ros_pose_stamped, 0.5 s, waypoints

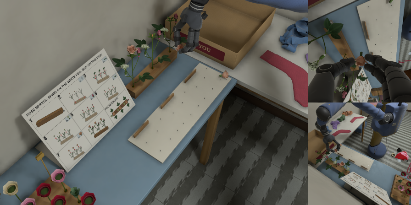R 241 -1039 205, 32 8 -94, -19 98 2, 26, tips 0 -25 177, 15 23 177, -15 24 178. Base. Camera 730 -60 1183, -22 -58 -78, -94 35 0
pose: {position: {x: 0.2410, y: -1.0393, z: 0.2047}, orientation: {x: -0.093, y: 0.981, z: 0.024, w: 0.166}}
gripper: {position: 0.0257}
thumb: {thumb_x: 0.0000, thumb_y: -0.0247, thumb_z: 0.1766}
index: {index_x: 0.0152, index_y: 0.0228, index_z: 0.1771}
middle: {middle_x: -0.0152, middle_y: 0.0243, middle_z: 0.1781}
base: {forward: 0.0000, left: 0.0000, turn_left: 0.000}

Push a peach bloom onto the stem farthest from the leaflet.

pose: {position: {x: 0.2584, y: -1.0946, z: 0.2412}, orientation: {x: 0.200, y: 0.942, z: -0.056, w: 0.263}}
gripper: {position: 0.0108}
thumb: {thumb_x: 0.0000, thumb_y: -0.0216, thumb_z: 0.1758}
index: {index_x: 0.0152, index_y: 0.0217, index_z: 0.1767}
middle: {middle_x: -0.0152, middle_y: 0.0205, middle_z: 0.1769}
